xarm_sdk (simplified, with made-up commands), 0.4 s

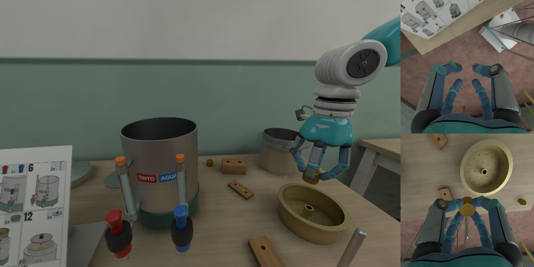R 272 -407 200, 0 0 -100, -97 -23 0, 23, tips 0 -18 123, 19 0 123, 0 18 123, -18 0 123. L 353 352 332, 0 -1 -100, -10 -100 1, 30, tips 0 22 123, 22 0 123, 0 -22 123, -22 0 123. Base. Camera 156 -48 395, 80 -48 -35, -51 -86 0
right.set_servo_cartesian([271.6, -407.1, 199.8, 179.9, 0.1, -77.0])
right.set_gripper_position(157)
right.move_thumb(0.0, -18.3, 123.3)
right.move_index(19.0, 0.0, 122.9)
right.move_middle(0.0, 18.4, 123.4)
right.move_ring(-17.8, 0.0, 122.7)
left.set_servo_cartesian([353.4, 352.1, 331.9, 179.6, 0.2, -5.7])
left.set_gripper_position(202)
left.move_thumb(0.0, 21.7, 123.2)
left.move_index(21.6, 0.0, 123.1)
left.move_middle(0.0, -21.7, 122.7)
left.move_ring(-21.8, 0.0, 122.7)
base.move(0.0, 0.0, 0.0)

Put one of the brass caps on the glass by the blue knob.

right.set_servo_cartesian([305.6, -336.2, 234.8, 180.1, 0.3, -34.5])
right.set_gripper_position(56)
right.move_thumb(0.0, 0.5, 113.5)
right.move_index(-5.8, 0.0, 108.0)
right.move_middle(0.0, -9.5, 106.8)
right.move_ring(6.2, 0.0, 108.4)
left.set_servo_cartesian([353.5, 352.3, 331.9, 179.6, 0.2, -5.7])
left.set_gripper_position(205)
left.move_thumb(0.0, 22.2, 122.7)
left.move_index(21.7, 0.0, 123.1)
left.move_ring(-21.7, 0.0, 122.8)
